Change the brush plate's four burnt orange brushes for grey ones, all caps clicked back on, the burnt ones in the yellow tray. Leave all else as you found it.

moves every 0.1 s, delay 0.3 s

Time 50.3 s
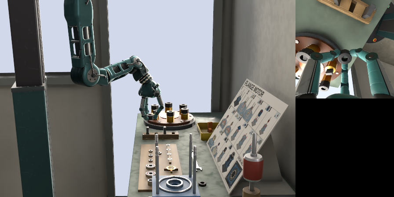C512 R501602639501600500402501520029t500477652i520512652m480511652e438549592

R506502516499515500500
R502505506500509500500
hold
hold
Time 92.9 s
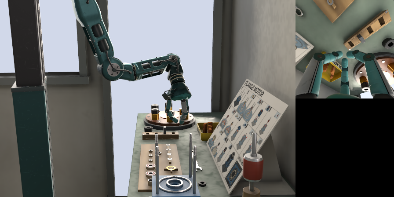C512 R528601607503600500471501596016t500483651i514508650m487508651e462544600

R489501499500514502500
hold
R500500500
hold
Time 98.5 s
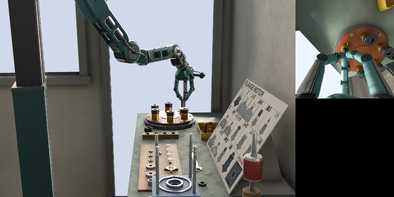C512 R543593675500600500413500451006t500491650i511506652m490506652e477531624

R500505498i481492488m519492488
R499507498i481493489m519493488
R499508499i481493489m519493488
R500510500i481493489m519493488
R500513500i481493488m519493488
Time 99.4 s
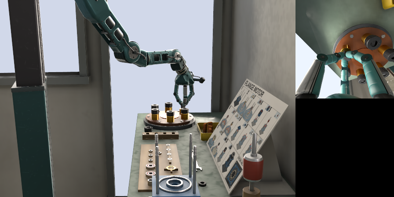C512 R543600674500600500413500451006t500491650i510506651m490506651e477531624

Ri480492488m520492488
R499500499i480492488m520492488
Ri480492488m520492488
Ri482493489m518493489
Rt500503499i491497496m509497496
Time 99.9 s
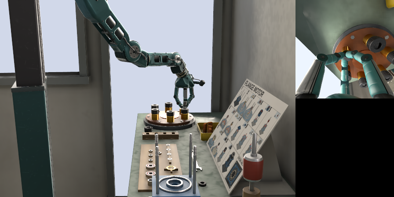C512 R543602675500600500413500451006t500491650i510506651m490506651e478530625

R500501499t500499500i500500501m500500501
Rt500499500i501500500m499500500
Rt500498499i501501499m499501499
R499499500t500498500i502501499m499501499
R499496500t500496500i503502500m497502500
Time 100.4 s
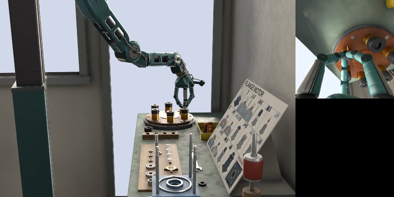C512 R543602675500600500413500451007t500490650i511506652m489506652e478530625

R500490500t500491501i508505500m492505500
R500484500t500496502i503502501m497502501
R494481493500502499500t500492502i506503501m494503501
R484481484499504500500t500489502i508505501m492505501
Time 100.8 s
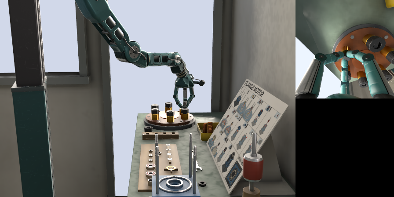C512 R543602674500600500413500451013t500487650i513508652m487508652e478531624

R473485474499507500500t500487501i509505500m490506500
R466489466500509500500i507504500
R461496462500511500500m496502500
R461500461500512501500
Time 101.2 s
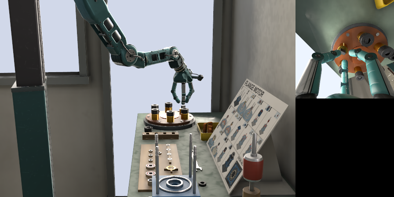C512 R540595671500600500412500453030t500477652i520512653m480512653e473535621

R461504461499512501500
R462507461499512501500
R462511462499512501500
R462515463500512501500
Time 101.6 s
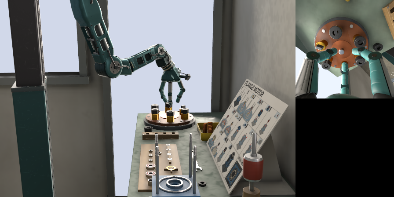C512 R524592656501600501405501468046t500468653i527516653m473516653e457544608

R465522466500512500500
R471529470499512500500
R480528480499510500500
R490523491500507500500
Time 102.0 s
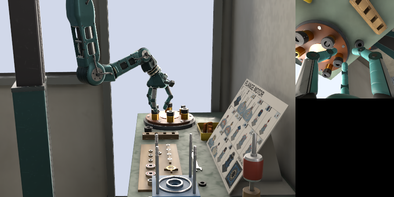C512 R507596640500600501401500485047t500468653i527516653m473516653e441548594

R497515497500504500500
hold
hold
hold
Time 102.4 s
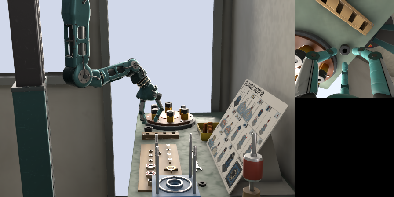C512 R498607631501600501400501500047t500468653i527516653m473516653e432548586

R500506501
R501512502
R501515501
R501515501t500504500i497498500m503498500
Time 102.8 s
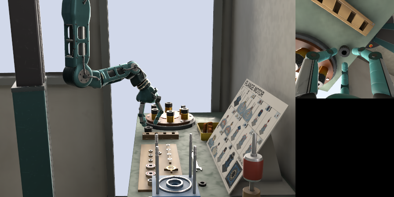C512 R498609631500600500400500501047t500468653i527516653m473516653e432548586

R500512500t500506500i495497500m505497500
R500508500500500500500t500506500
R500504500t500506500i495497500m505497500
Rt500505500i495497500m505497500
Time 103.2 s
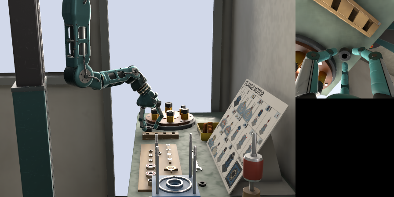C512 R498615631500600500400500501046t500469653i527515653m473516653e433548587

Rt500506498i492496497m508495497
Rt500516492i480488489m520488489
R500500500t500521488i473485483m526485483
R500496500t500518491i477487486m523487486
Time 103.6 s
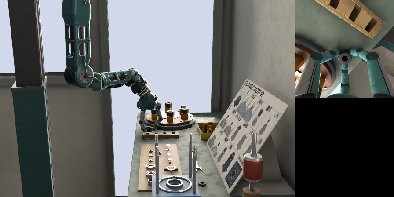C512 R498617631500600500400500501034t500476653i522513653m478513653e433548587

R500489500t500518491i476486486m523487486
R502476502t500521490i473484483m527485484
R505464506t500522489i471484482m528484482
R513458514
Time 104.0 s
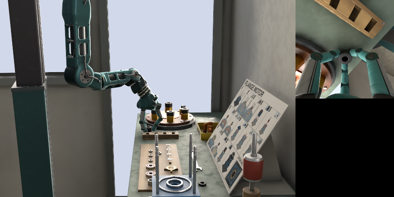C512 R498616631500600500400500501030t500478651i520512652m480512652e433548587

R522459522
R530467530
R536477536
R538487539
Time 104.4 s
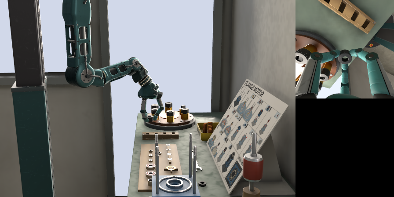C512 R501603634501600500400501501029t500478651i520512652m480512652e435548589

R539494540
R540500540500500500500
R540503540
R539507540
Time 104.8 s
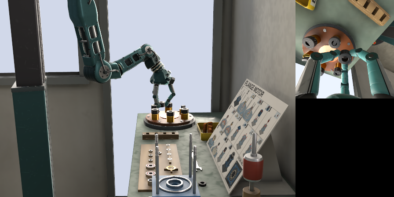C512 R515592648500600500400500501029t500478651i520512652m480512652e451546604

R536509537
R527508528
R517506518
R508504508
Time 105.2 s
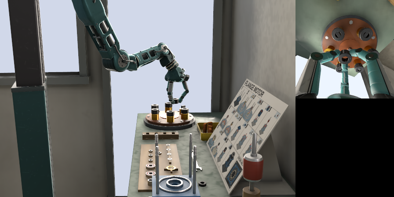C512 R533593665499600499400499501029t500478651i520512652m480512652e468537620

hold
hold
hold
hold
